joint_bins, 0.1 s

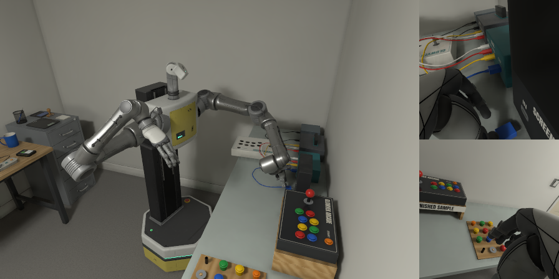R joints 4 84 49 132 -92 101 -121, 381 -382 333, 18 18 -97, 94 -33 12, 104, tips 9 -10 133, 25 112 135, 7 113 135, -11 113 131. L joints 93 21 -104 54 -100 98 -8, 715 132 30, 38 17 -91, 39 -92 -1, 10, tips 17 -32 123, 18 -70 124, 7 -47 77, -11 -44 70. Torso joints 642. Base. Camera 1080 -1024 904, -53 71 -47, 80 60 -1

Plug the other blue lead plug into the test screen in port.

128 128 128 128 128 128 128 255 128 128 128 128 128 128 128 128 128 128 128 128 127 126 128 123 129 130 129 42 128 128 128 128 128 128 128 128 129 128 128 128 128 128 128 128
